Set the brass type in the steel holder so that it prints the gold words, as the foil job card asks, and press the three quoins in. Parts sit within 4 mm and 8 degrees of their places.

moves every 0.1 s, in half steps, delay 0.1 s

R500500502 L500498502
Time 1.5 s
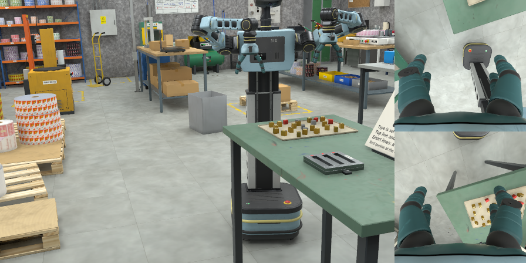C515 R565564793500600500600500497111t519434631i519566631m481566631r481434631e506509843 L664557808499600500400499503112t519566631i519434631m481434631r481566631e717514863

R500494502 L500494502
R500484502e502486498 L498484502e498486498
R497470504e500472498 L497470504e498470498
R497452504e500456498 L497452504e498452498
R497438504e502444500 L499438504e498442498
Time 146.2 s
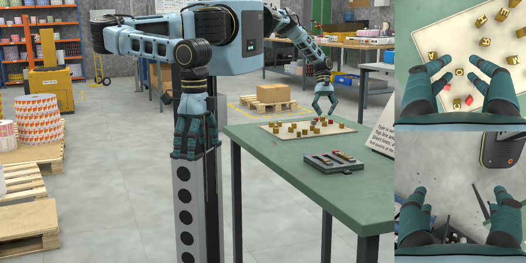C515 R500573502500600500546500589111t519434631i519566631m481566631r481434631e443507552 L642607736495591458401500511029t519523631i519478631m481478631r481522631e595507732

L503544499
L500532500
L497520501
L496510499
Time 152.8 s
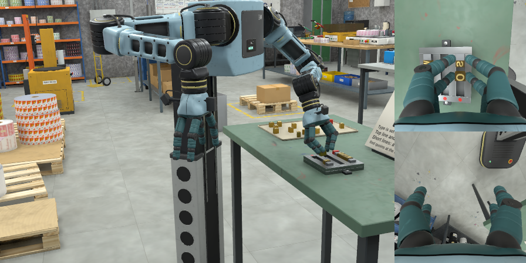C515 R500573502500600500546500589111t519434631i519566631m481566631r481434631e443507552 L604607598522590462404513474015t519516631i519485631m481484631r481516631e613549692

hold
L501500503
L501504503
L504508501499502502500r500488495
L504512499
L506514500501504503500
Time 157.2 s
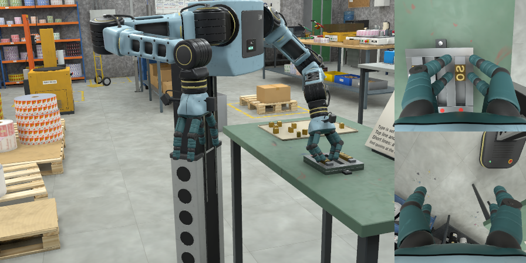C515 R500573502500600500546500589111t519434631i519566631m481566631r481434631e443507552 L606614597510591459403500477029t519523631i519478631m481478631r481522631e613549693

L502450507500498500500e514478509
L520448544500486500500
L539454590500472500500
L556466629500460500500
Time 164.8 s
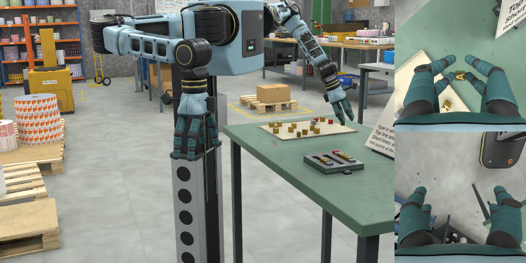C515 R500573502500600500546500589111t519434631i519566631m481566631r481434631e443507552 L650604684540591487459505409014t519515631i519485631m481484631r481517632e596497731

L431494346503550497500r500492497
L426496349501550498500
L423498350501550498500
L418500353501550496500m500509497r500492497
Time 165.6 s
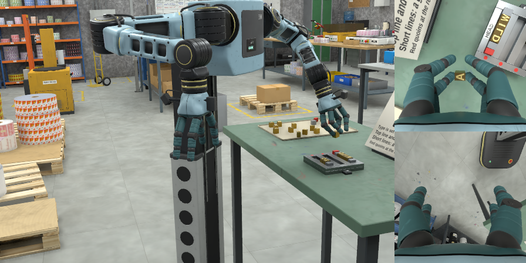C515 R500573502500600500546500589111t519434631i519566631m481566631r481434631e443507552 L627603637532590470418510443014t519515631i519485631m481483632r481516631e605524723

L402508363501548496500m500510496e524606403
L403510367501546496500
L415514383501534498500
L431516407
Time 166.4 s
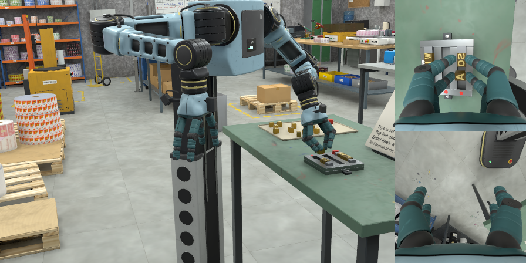C515 R500573502500600500546500589111t519434631i519566631m481566631r481434631e443507552 L603607603522590462404513474014t519515631i519485631m481484631r481516631e609551697

hold
Lm500510496
Lr500489496
hold
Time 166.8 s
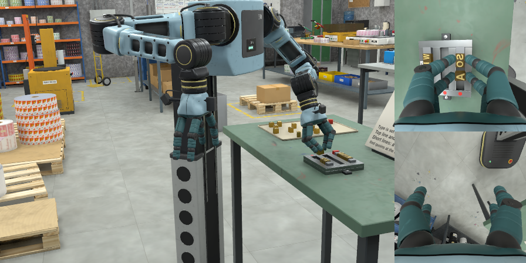C515 R500573502500600500546500589111t519434631i519566631m481566631r481434631e443507552 L603607602522590462404512474014t519515631i519485631m481484631r481517632e608551697

L500502500
L502506501
L504510501500502500500
L506512502r500488496
L506514502m500511497
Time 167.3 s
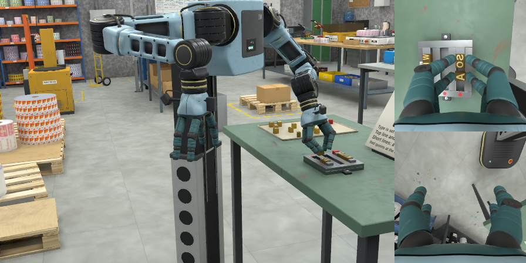C515 R500573502500600500546500589111t519434631i519566631m481566631r481434631e443507552 L603608602522590462404512474014t519515631i519485631m481484631r481517631e608551697

L504514501502502501500
L502514501r500488495
L500514500m500511496
L500514500
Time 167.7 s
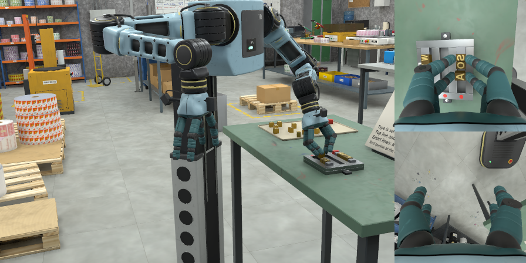C515 R500573502500600500546500589111t519434631i519566631m481566631r481434631e443507552 L604610602521590462404512475014t519515631i519485631m481484631r481516631e608551696

L499512502
L499510502
L496506501m500512495
L496506501499500504500
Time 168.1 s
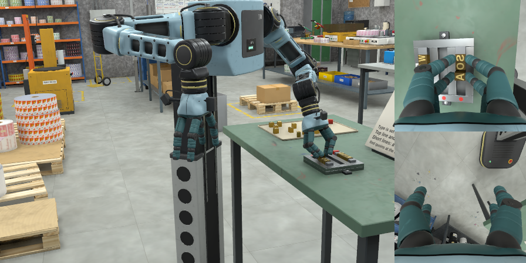C515 R500573502500600500546500589111t519434631i519566631m481566631r481434631e443507552 L604612602521590463404512476014t519515631i519485631m481484632r481516631e608552696

L500506500496500511500
L505508497495500517500
L509508497494500519500
L509506497495500517500m500513495r500488496
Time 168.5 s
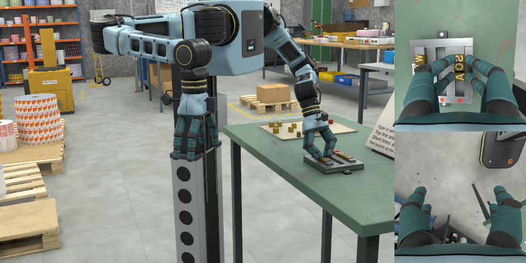C515 R500573502500600500546500589111t519434631i519566631m481566631r481434631e443507552 L604613601517591462403508476014t519515631i519485631m481483631r481516631e608552697

hold
hold
hold
hold
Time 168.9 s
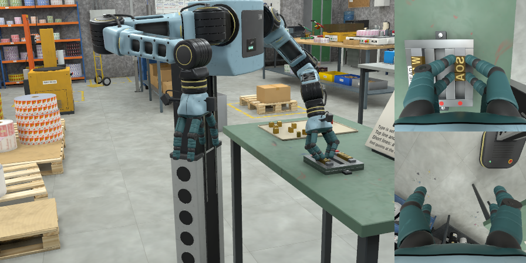C515 R500573502500600500546500589111t519434631i519566631m481566631r481434631e443507552 L605614601511591460403500476014t519515631i519485631m481484631r481516631e609550697

Lm500513495
hold
Lt500507500i500493500m500506497r500495497
Lm500504497r500496497
Li500494500m500503497r500497497
Lm500502498r500498498
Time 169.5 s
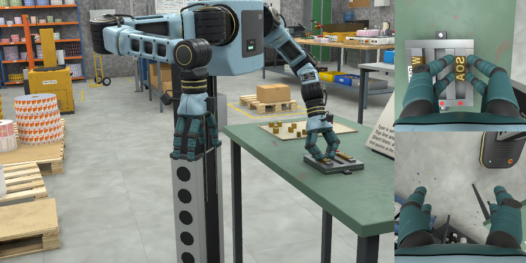C515 R500573502500600500546500589111t519434631i519566631m481566631r481434631e443507552 L605614601510591459403500475024t519520631i519480631m481483630r481517631e609550697

Lt500501500m500502498r500499498
Lm500501499r500500499
Lm500499500
Lr500501500
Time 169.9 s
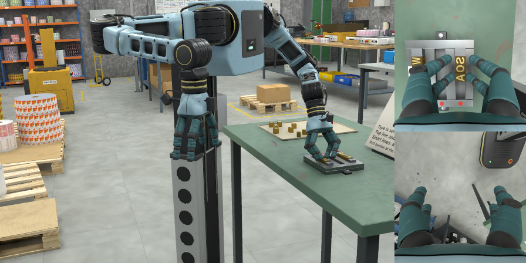C515 R500573502500600500546500589111t519434631i519566631m481566631r481434631e443507552 L605614601510591459403500475028t519522631i519478631m481483629r481518629e609550697

Lm500498501
Lm500497502r500503502
Lm500496502r500504502
hold
hold
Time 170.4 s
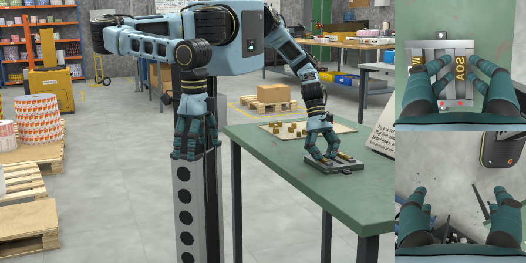C515 R500573502500600500546500589111t519434631i519566631m481566631r481434631e443507552 L605614601510591459403500475029t519523631i519478631m481479631r481521631e609550697

L499490502
L499478502m500499500e510490501
L499460502
L503448509
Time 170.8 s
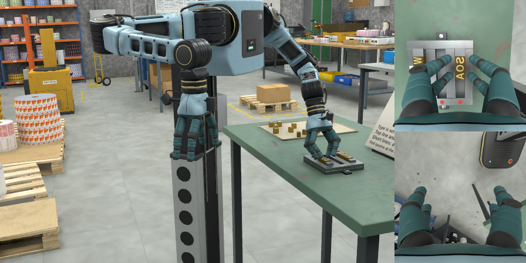C515 R500573502500600500546500589111t519434631i519566631m481566631r481434631e443507552 L605612601510591459403500475029t519523631i519478631m481478631r481522631e609550697

L521448546
L541454590
L556468629
L562476649
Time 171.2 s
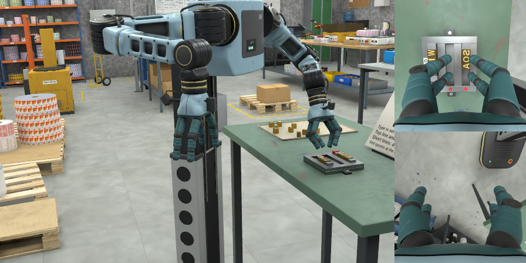C515 R500573502500600500546500589111t519434631i519566631m481566631r481434631e443507552 L608605608511591459403500475029t519523631i519478631m481478631r481522631e611544703

L561484659
L554488663
L545490665500498500500
L532492667
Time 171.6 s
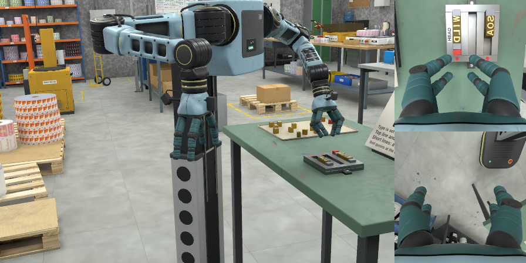C515 R500573502500600500546500589111t519434631i519566631m481566631r481434631e443507552 L618602633510591459403500476029t519523631i519478631m481478631r481522631e606523722

L515494668
L498496669e436360530
L477498667500498500500
L458500663
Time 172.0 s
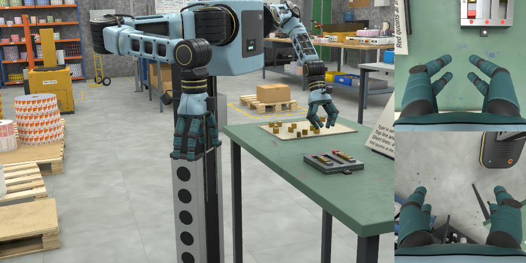C515 R500573502500600500546500589111t519434631i519566631m481566631r481434631e443507552 L619601659510591459403500475029t519523631i519478631m481478631r481522631e597499731

L439502657
L423504652501498498500
L412506642
L399508634
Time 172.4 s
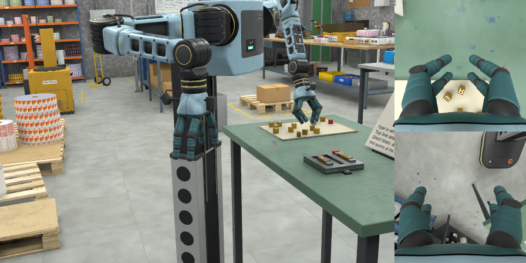C515 R500573502500600500546500589111t519434631i519566631m481566631r481434631e443507552 L610602684511590459403500474029t519523631i519478631m481478631r481522631e594481728

L391512629
L385514621
L396518604
L414520580
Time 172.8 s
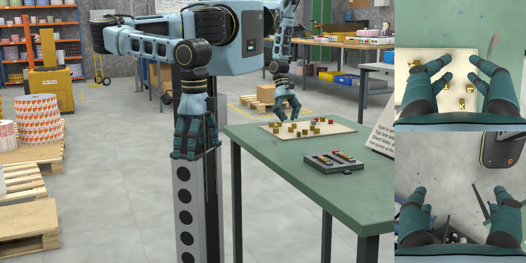C515 R500573502500600500546500589111t519434631i519566631m481566631r481434631e443507552 L593604704512590458404501474029t519523631i519478631m481478631r481522631e596478726

L445516550
L471510525
hold
hold
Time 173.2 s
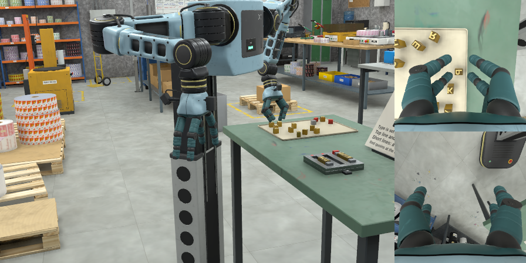C515 R500573502500600500546500589111t519434631i519566631m481566631r481434631e443507552 L584606712512590458403500474029t519523631i519478631m481478631r481522631e596483728

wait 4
L503500499
hold
hold
hold
L505516497502498501500
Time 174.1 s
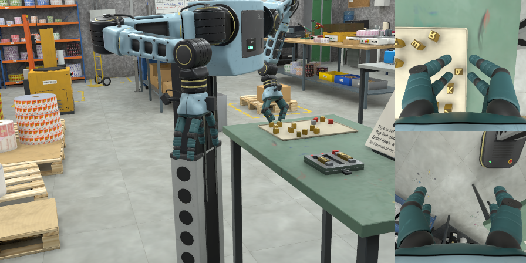C515 R500573502500600500546500589111t519434631i519566631m481566631r481434631e443507552 L584606712511590459403500474029t519523631i519478631m481478631r481522631e596483728

L508534496
L509548497
L505552497
L503544499
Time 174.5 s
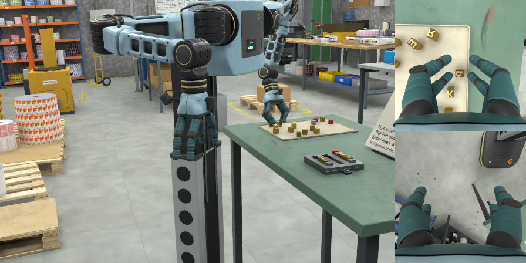C515 R500573502500600500546500589111t519434631i519566631m481566631r481434631e443507552 L585611712512591459404500473029t519523631i519478631m481478631r481522631e596486729

L500534500
L500520500
hold
hold
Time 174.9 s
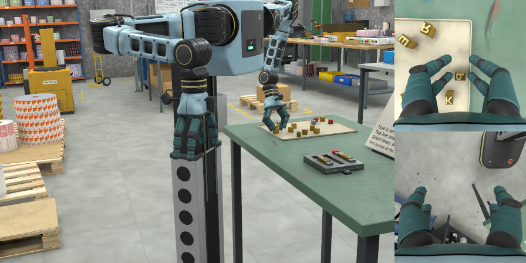C515 R500573502500600500546500589111t519434631i519566631m481566631r481434631e443507552 L585616712512591459404500473029t519523631i519478631m481478631r481522631e596492730

Lt500495500i500505500m500505500r500495500
hold
Lt500495500i500505500m500505500r500495500
Lt500496499i500505499m500505499r500495499
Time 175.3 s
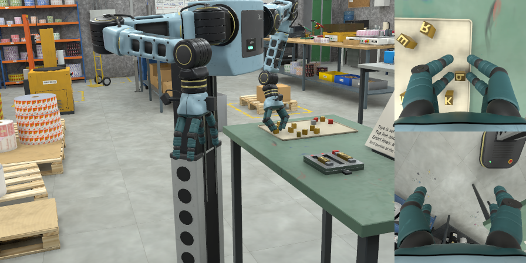C515 R500573502500600500546500589111t519434631i519566631m481566631r481434631e443507552 L585617712512591460404500473021t519518631i519481631m481481631r481518631e596493731

Lt500490496i500516494m500516494r500485494
Lt500485493i500524489m500524489r500476489
Lt500488495i500518491m500522490r500478490
Lt500507504i500490505m500500501r500500501
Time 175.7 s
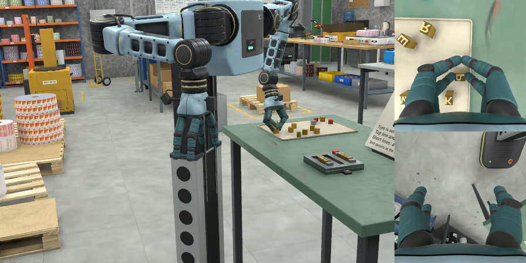C515 R500573502500600500546500589111t519434631i519566631m481566631r481434631e443507552 L585617712512591460404500473000t519508627i519496626m481484631r481516630e596493731

Lt500508504i500488505r500500501
hold
Lm500502500r500498500
Lm500503499
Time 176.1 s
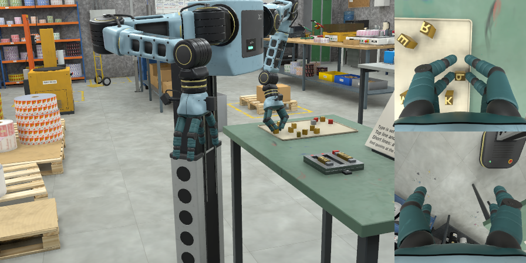C515 R500573502500600500546500589111t519434631i519566631m481566631r481434631e443507552 L585617712512591460404500473013t519515631i519486631m481482632r481517632e596493731

Lr500497499
L500498500
L500488500m500504499
L500476500r500497499
L501458498r500496499
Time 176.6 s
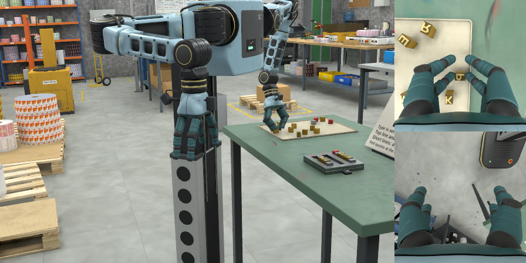C515 R500573502500600500546500589111t519434631i519566631m481566631r481434631e443507552 L585616712512591460404500473015t519516631i519485631m481483632r481517632e596492730

L506444494m500504498
L541444469501500498500m500505498
L580452437r500495499
L614464410499500496500
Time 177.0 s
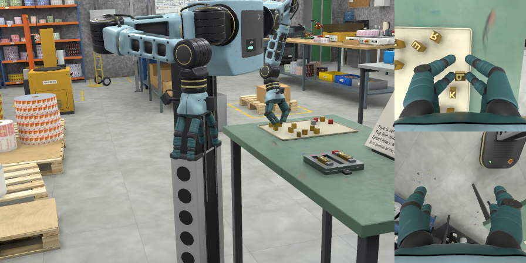C515 R500573502500600500546500589111t519434631i519566631m481566631r481434631e443507552 L588608710512591460404501473015t519516631i519485631m481483631r481517632e596485728

L629474396
L629480387499500496500m500505498r500494498
L625484380500500494500
L615486373
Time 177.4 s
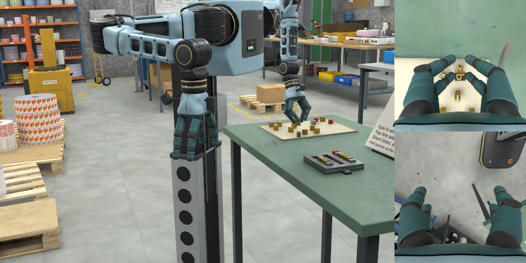C515 R500573502500600500546500589111t519434631i519566631m481566631r481434631e443507552 L607604694513591460404502473015t519516631i519485631m481483631r481517632e597479726

L604486363500500494500m500506498r500494498
L582488350500502494500
L564490342502502492500r500493497
L537494335503502490500
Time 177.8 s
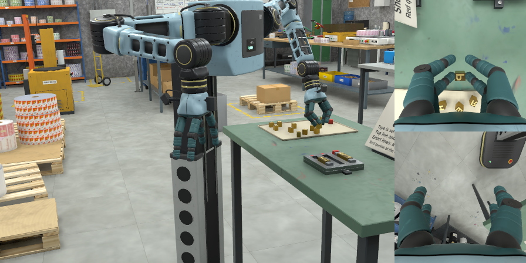C515 R500573502500600500546500589111t519434631i519566631m481566631r481434631e443507552 L623603672515590460404504474015t519516631i519485631m481483631r481517632e593488731

L513496332503500490500m500507498
L483498331
L459500334500498492500
L437502338r500493498
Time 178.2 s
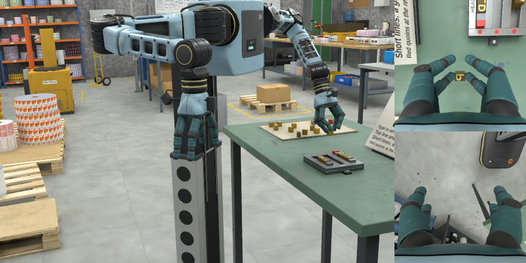C515 R500573502500600500546500589111t519434631i519566631m481566631r481434631e443507552 L624603646518591462404508474015t519516631i519485631m481483631r481516631e600508730

L423504344500500492500m500508498
L411506349500500494500
L406508358500500494500r500492498
L415512377m500508498
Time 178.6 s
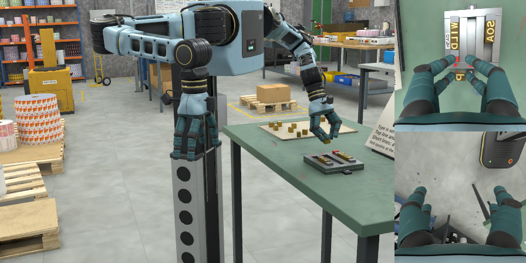C515 R500573502500600500546500589111t519434631i519566631m481566631r481434631e443507552 L613604622521590462404512474015t519516631i519485631m481484631r481517631e609530717

L430514403
L453512437498500499500r500492497
Lm500509497
Lr500491497
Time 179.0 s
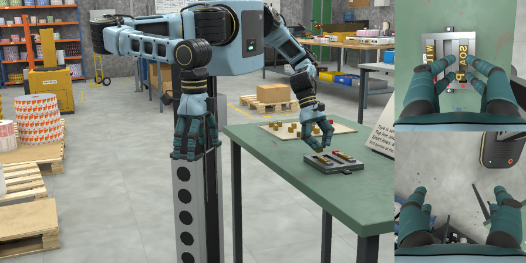C515 R500573502500600500546500589111t519434631i519566631m481566631r481434631e443507552 L603606607522590462404513474015t519516631i519485631m481483632r481517631e609547702

hold
hold
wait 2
Lm500510496
hold
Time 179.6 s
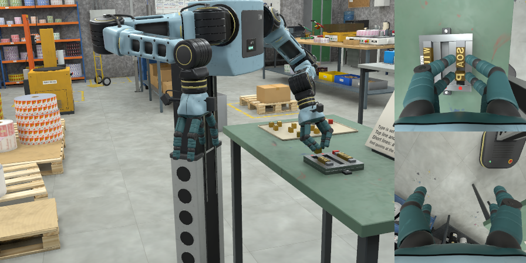C515 R500573502500600500546500589111t519434631i519566631m481566631r481434631e443507552 L602607606522590462404513474015t519516631i519485631m481483632r481516631e609549700

L499500504r500490496
hold
hold
hold
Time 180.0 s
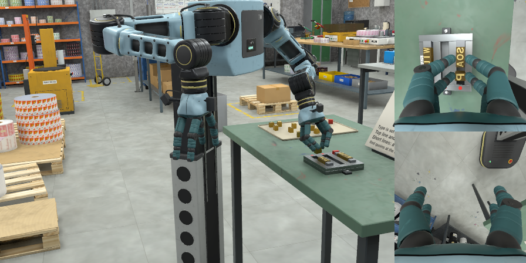C515 R500573502500600500546500589111t519434631i519566631m481566631r481434631e443507552 L602607606522590462404513474015t519516631i519485631m481484631r481516631e609549700

Lm500510496
hold
hold
L501502503
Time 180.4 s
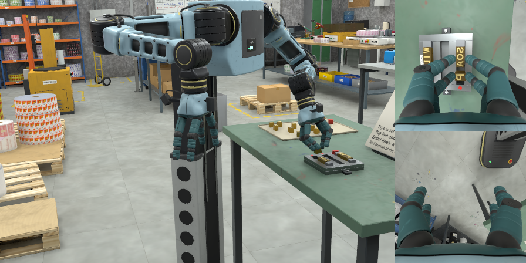C515 R500573502500600500546500589111t519434631i519566631m481566631r481434631e443507552 L602607606522590462404513474015t519516631i519485631m481484631r481516631e609549700

L502506501m500511496r500489496
L504510499
L504512499
L504512499502498501500
L504514499
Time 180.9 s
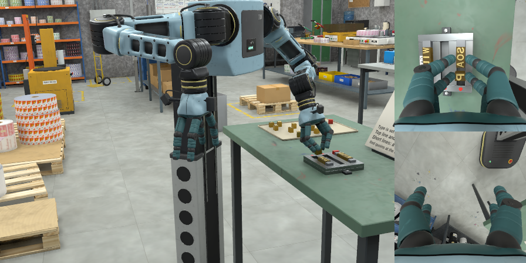C515 R500573502500600500546500589111t519434631i519566631m481566631r481434631e443507552 L602608606522590462404513474015t519516631i519485631m481484631r481516631e609549700

L502514501e504500495
L502516501
L501514503r500488496
L499512502
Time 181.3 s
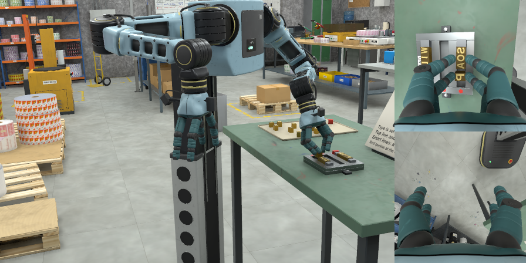C515 R500573502500600500546500589111t519434631i519566631m481566631r481434631e443507552 L603610605522590463404513473015t519516631i519485631m481484631r481516631e609549699

L497508501m500512496
L494506500
L496506499499500504500
L501506498496500511500
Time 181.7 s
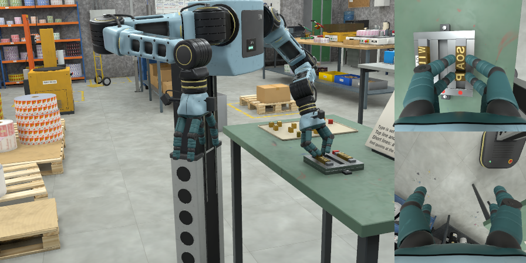C515 R500573502500600500546500589111t519434631i519566631m481566631r481434631e443507552 L603612605522590463404513473015t519516631i519485631m481484631r481516631e608550699

L507508498495500517500
L509508499494500519500m500512495r500488496
L509508499495500517500
Lm500513495
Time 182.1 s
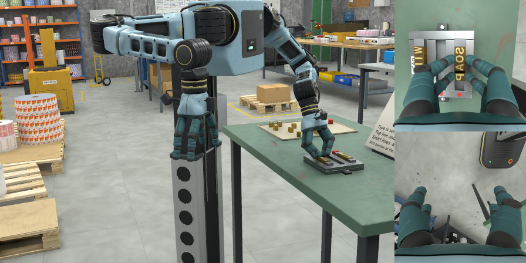C515 R500573502500600500546500589111t519434631i519566631m481566631r481434631e443507552 L603614605516591461404505473015t519516631i519485631m481483631r481516631e609549700

hold
hold
hold
hold
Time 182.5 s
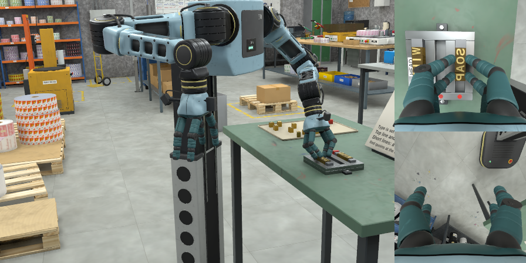C515 R500573502500600500546500589111t519434631i519566631m481566631r481434631e443507552 L604614605512591459404500473015t519516631i519485631m481484631r481516631e609548700

Lt500507500i500493500m500505496r500495496
Lm500504496r500496496
Lm500503497r500497497
Lm500502498r500498498
